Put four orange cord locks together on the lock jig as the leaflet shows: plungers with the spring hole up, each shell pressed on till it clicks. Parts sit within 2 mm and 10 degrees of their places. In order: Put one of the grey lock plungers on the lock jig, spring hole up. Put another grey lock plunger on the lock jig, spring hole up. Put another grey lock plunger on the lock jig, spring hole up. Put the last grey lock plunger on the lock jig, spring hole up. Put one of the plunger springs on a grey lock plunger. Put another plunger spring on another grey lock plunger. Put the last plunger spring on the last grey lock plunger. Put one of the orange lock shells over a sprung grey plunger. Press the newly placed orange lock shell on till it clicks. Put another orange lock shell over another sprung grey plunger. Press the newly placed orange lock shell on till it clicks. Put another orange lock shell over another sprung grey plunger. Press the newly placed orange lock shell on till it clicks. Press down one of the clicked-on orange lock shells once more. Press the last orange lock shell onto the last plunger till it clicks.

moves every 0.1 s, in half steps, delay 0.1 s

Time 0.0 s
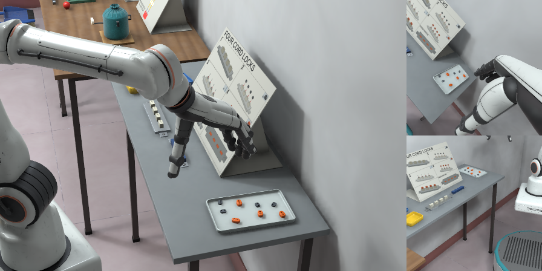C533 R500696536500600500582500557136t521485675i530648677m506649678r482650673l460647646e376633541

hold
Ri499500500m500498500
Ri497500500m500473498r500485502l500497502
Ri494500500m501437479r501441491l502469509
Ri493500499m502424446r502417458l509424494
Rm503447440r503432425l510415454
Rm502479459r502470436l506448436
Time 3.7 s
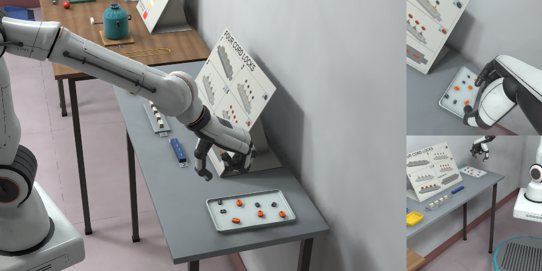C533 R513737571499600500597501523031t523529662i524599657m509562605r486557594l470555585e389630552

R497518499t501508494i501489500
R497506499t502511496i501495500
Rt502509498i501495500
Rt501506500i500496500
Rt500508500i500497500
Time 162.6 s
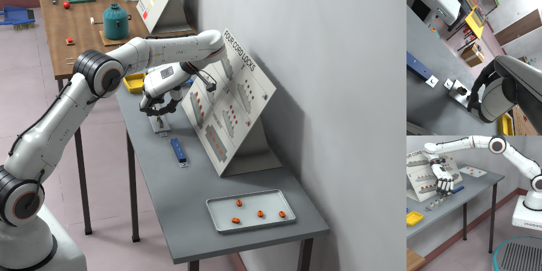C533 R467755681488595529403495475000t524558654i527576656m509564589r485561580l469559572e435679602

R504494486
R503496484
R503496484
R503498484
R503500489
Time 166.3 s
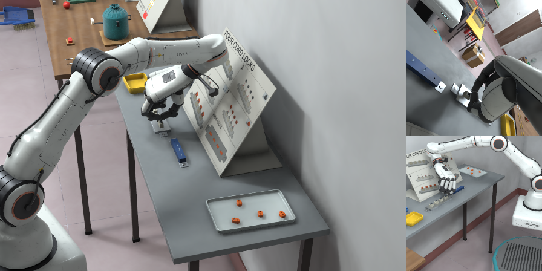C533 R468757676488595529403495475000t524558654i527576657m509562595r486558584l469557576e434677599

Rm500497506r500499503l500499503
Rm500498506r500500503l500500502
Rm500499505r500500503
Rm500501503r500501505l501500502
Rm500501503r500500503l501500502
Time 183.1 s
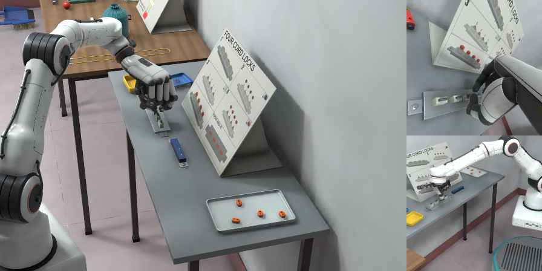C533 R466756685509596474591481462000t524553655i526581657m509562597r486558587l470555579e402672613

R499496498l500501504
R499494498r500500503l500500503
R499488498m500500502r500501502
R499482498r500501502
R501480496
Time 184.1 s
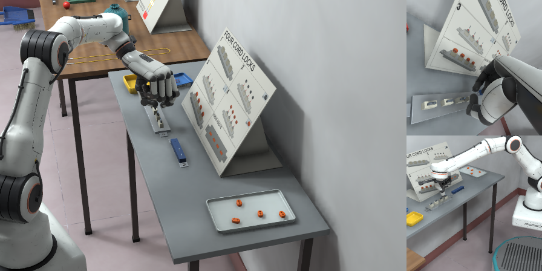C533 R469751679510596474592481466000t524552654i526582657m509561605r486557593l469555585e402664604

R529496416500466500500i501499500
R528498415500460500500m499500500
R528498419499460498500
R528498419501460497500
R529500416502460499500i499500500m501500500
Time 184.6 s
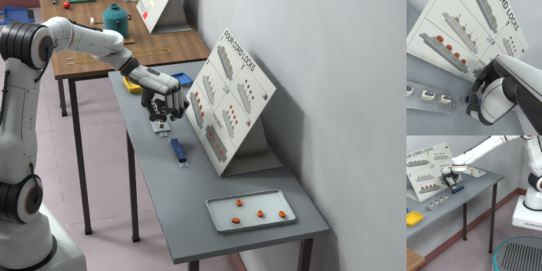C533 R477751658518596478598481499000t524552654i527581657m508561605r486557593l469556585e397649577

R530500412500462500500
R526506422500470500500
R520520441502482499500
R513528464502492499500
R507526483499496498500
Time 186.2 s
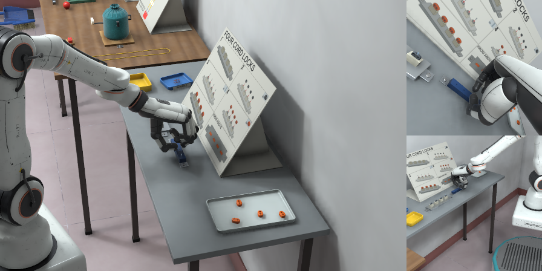C533 R484761639524596485595481526000t524552654i526581657m509561605r486557593l469556585e393646563

hold
hold
hold
Rt500505500i500495500
hold
Ri501494500
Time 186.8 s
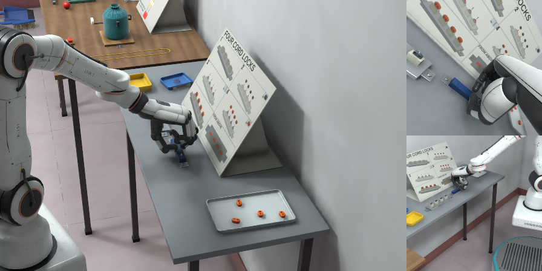C533 R484761639524596485595481526000t524556655i526578657m509561605r486557593l469556585e393646564

Rt500504500
Rt501502499i501497498
Rt501506497i501493496m500500497r500501497l501501497
Rt502510494i502488493m500500495r500500496l501501496
Rt502511494r500500496
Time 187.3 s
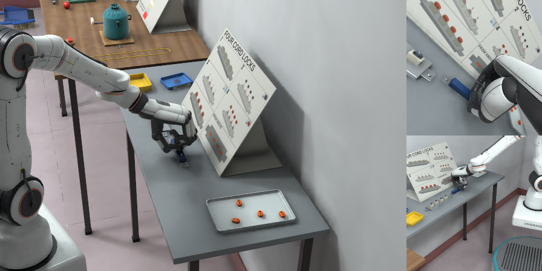C533 R484761639524596485595481526000t524558654i526575657m509561602r486558591l470556582e393646564

Rm500500495r500500496l501501496
Rm500500496r500500496
Rm500500496r500501496l501501497
Rm500500496r500501496l500501497
Rm500500496r500501496l500501497
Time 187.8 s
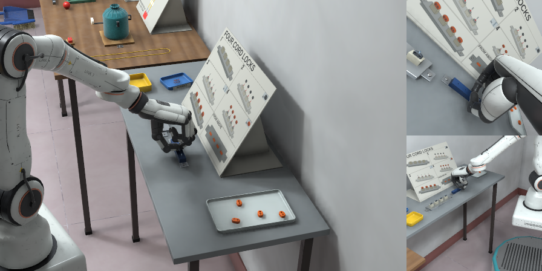C533 R484761639524596485595481526000t524558654i526575657m510562595r486558585l470558577e393646564

R499498498m500500496r499501496l500501497
R499494498m500501496r499501497l500501497
R499492498
R499490498m500502498r500502498
R501488497
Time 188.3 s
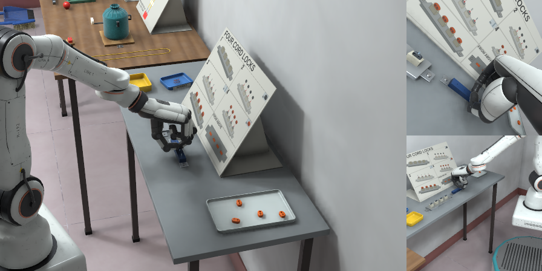C533 R484760639524596485595481526000t524558654i526575657m510563590r486559580l469559573e393646563

R501486497
R499488498t501508496i502492495r499501499l500500499
Rt500505497i501495497m500500499
Rt501505498
Rr500501500
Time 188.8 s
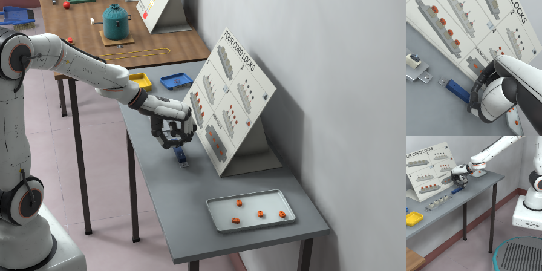C533 R484758639524596485595481526000t524558654i527575657m510564588r485561579l469560572e392646562

hold
hold
R499496503m499500501
R496494508
R494490515
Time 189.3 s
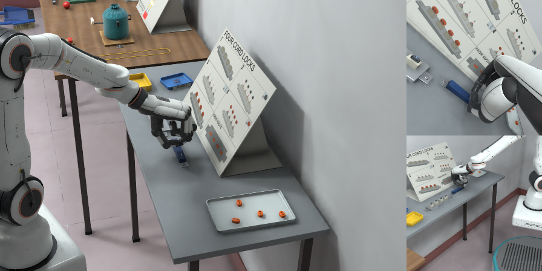C533 R484758640524596485595481526000t524558654i526575657m509564589r486561579l469559572e392646562

R491486522
R487480532500506500500
R486476540500510500500
R484480546500514500500t501506497i501493497
R480484549501518502500t501507497i502492496
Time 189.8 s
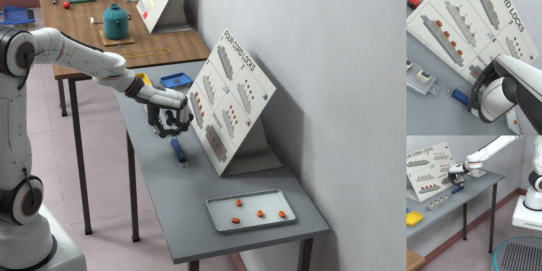C533 R481753649523596483596480520000t524558654i526575657m509564589r486561579l469559572e394647568

R479492551501522502500t501508496i502491495
R482496553500524500500t501510495i502490494
R481500551500524500500t502511494i502489493
R481500551500526500500
R483500550500526500500
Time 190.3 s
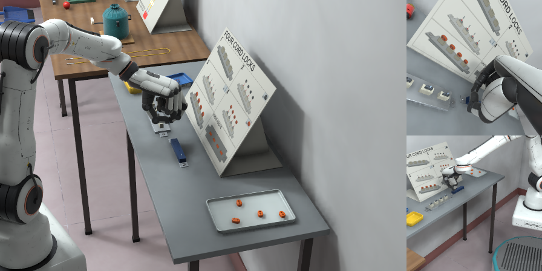C533 R475752664518596479598481497000t525558654i528575657m509564589r486561579l469559572e398652585

R484500547498524501500
R482498548498524501500
R482498548500524500500
R481498551500524500500
R481500551500522500500
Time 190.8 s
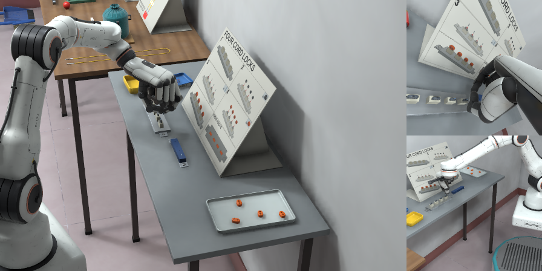C533 R470752677513596475595480474000t525558654i528575657m509564589r486561579l469559572e401663603

R480500553501520502500
R481500551501516502500
R480500549500510500500
R483500544500504500500
R485504537
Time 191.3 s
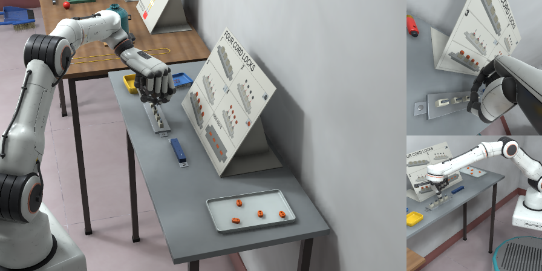C533 R464752691509596473590481462000t525558654i528575657m509564589r486561579l469559572e402676618

R491508524
R497510509
R501506502
R499502498
hold
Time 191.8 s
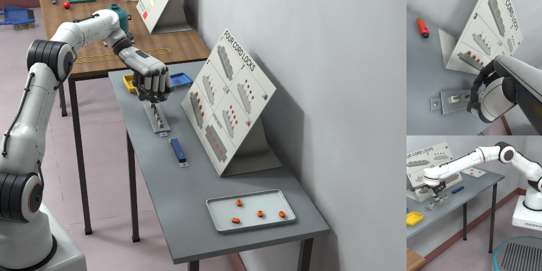C533 R463754695509596473591481462000t525558654i528575657m509564589r486561579l469559572e402680621

R499498496502500499500
hold
hold
R499498498500494500500
R499498498500486500500
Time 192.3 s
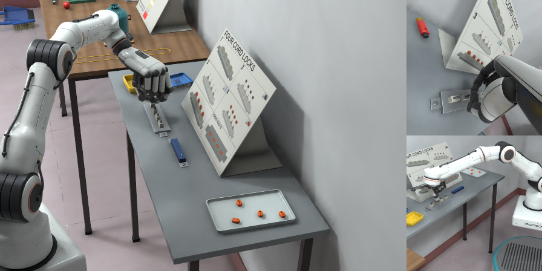C533 R463755695510596474591481463000t525558654i528575657m509564589r486561579l469559572e401679620

R499496496500478500500
R501496496500470500500
R499498496502462499500
R499498496502458499500
R498496494502454499500
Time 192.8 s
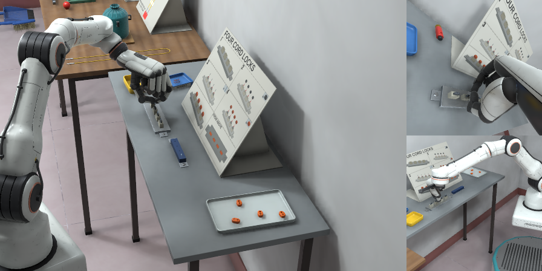C533 R463755695517596477598481492000t525558654i528575657m509564589r486561579l469559572e398668610

R498496494503454501500
R498496494503460501500
R501498496503468501500
R501498497502476499500
R501496496502482499500
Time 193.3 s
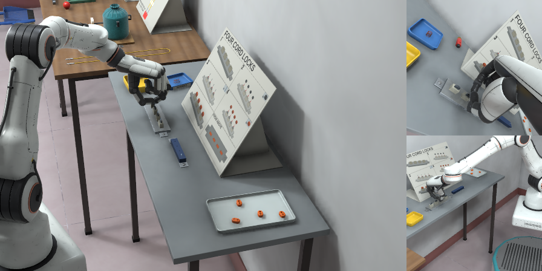C533 R464755695523596484595481525000t525558654i528575657m509564589r486561579l469559572e397659598

hold
hold
R499498498
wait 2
R500498500496500499500
R498498501489500497500
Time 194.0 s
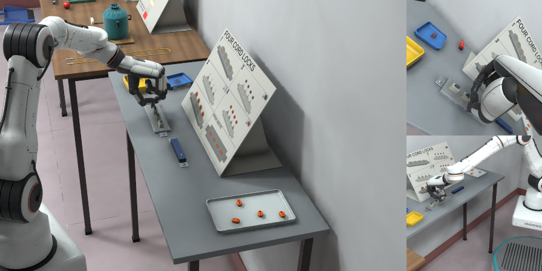C533 R464755695524596485594481529000t525558654i528575657m509564589r486561579l469559572e396658597

R499498503479500494500
R499498503474500492500
R497500505474500492500
R499500503479500494500
R500500500484500497500
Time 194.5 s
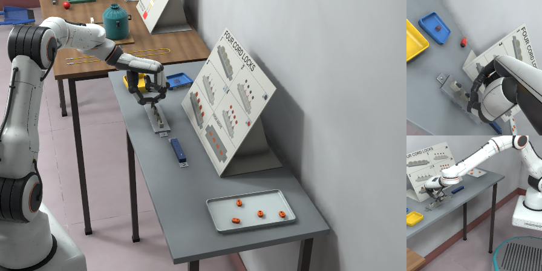C533 R464754695529590467593482533000t525558654i528575657m509564589r486561579l469559572e397665606

R499498498491500497500
hold
hold
R499498498
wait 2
R499500498
R501502496
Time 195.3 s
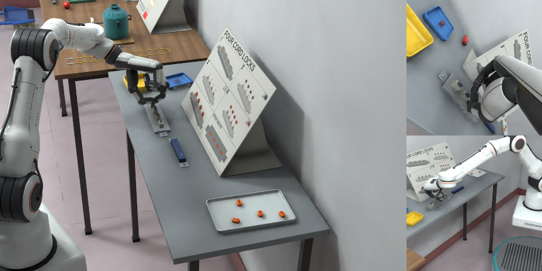C533 R464754695531587461593482534000t525558654i528575657m509564589r486561579l469559572e396666608

hold
R499498498500500500500
hold
hold
hold
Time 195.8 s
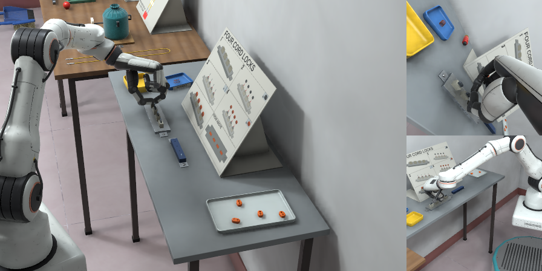C533 R464755695531587461593483534000t525558654i528575657m509564589r486561579l469559572e397666609

R499500496
hold
hold
hold
R501498497
hold
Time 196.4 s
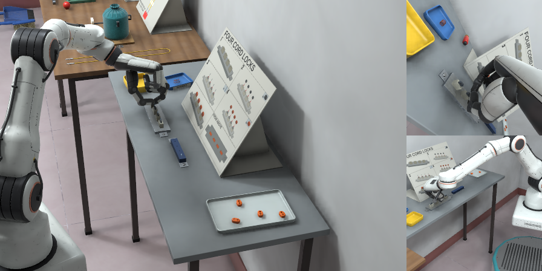C533 R464755695531587461593483534000t525558654i528575657m509564589r486561579l469559572e397666608

R501500497
hold
hold
hold
hold
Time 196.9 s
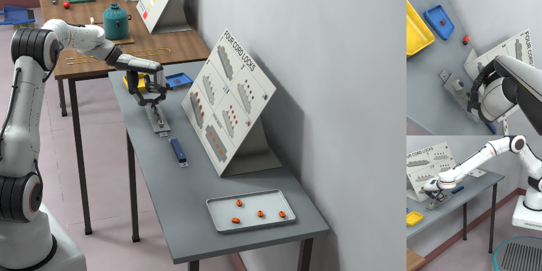C533 R464756695531587461593483534000t525558654i528575657m509564589r486561579l469559572e397666609

R499498498
R499500498
R497502499
hold
hold
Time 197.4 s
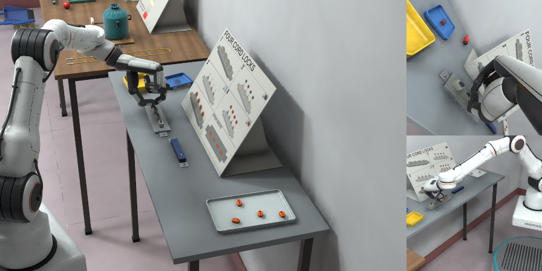C533 R464756695530587461593483534000t525558654i528575657m509564589r486561579l469559572e397667609

hold
Rt501506498i500494497
Rt500500501i500499500
Rt500499500i500501500
Rt500494500i499507500m500498507r500498506l501498505
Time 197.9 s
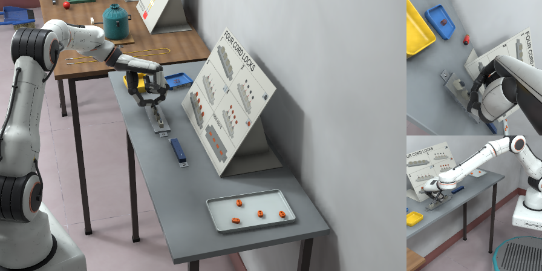C533 R464756695531587461593483534000t525558655i528575657m509564589r486561579l469559572e397667609

Rt500496499m500499508r500498505
Rt500497500m500500508r500497509l501497508
Rt500499500i499501499m500500508r500500506l500499505
Rm500499507r500501505l500500504
Rm500500503r500500503l501500502
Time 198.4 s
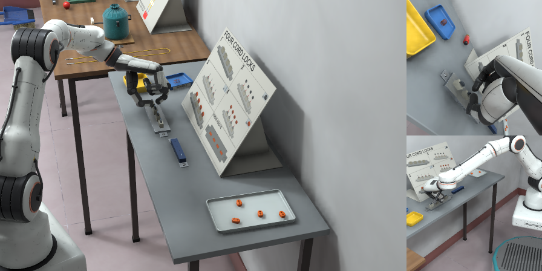C533 R464756695531587461593483534000t525553654i526582657m509562601r486559589l469556581e397667609

R499494496m500500503l501500502
R499488496r500499502l501500502
R499482498r500499502l500500502
R501480497r500499502l500499502
R502478493
